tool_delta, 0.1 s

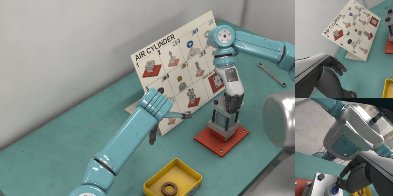R 259 836 910, -1 100 0, 25 0 -97, 1, tips 15 36 124, 16 60 125, 6 43 72. L 5 833 806, 0 100 0, 26 0 -97, 57, tips 15 -10 124, 21 -83 126, 4 -83 125. Base. Camera 1005, 0 66 75, 100 0 0

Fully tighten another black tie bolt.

R500500500500500508499t500505499i501494498m500500497 L500500500500500500501t500500500i500500500m500500500 B500500500
